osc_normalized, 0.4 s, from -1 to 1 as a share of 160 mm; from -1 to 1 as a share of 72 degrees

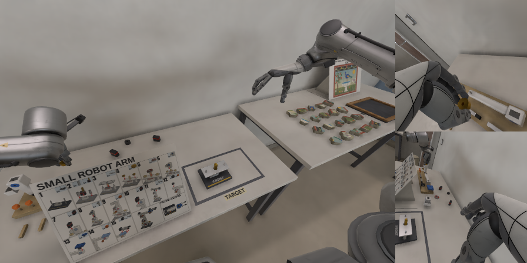R 619 -428 352, -10 25 -96, 49 85 17, 104, tips 9 -10 133, 25 112 135, 6 113 135, -11 113 131. L 547 399 212, 1 3 -100, -38 -92 -3, 18, tips 16 -33 134, 25 -67 136, 6 -66 135, -11 -46 60. Base. Camera 138 -18 637, 74 -15 -66, -20 -98 0

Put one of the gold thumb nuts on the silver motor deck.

[0.000, -0.002, 0.000, 0.000, 0.000, 0.000, -1.00, 0.000, 0.000, 0.000, 0.000, 0.000, 0.000, 0.000, 0.000, 0.000, 0.000, 0.000, 0.000, 0.232, -0.549, 0.092, -0.001, 0.002, -0.130, 0.94, 0.000, 0.000, 0.000, 0.000, 0.000, 0.000, 0.000, 0.000, 0.000, 0.000, 0.000, 0.000, 0.000, 0.000, 0.000]
